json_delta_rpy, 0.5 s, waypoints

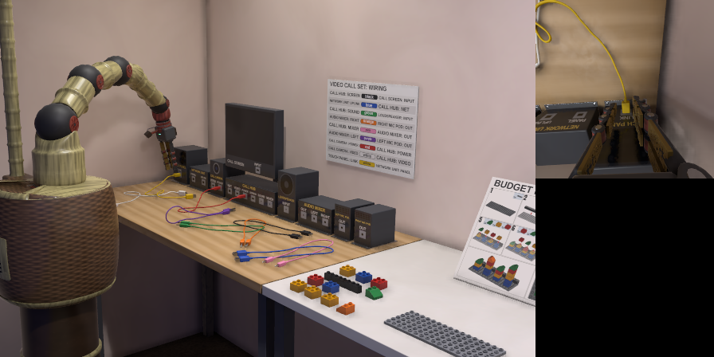R 761 446 885, 20 -1 -98, 10 99 1, 32. Base. Camera -859 -1937 1451, 66 72 -21, 74 -68 0

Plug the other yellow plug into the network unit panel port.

{"arm": {"position": {"x": -49.7, "y": -83.7, "z": 59.7}, "rotation": {"roll": 0.1, "pitch": 3.5, "yaw": -6.1}}, "base": {"forward": 0.3, "left": 0.8, "turn_left": 0.0}}
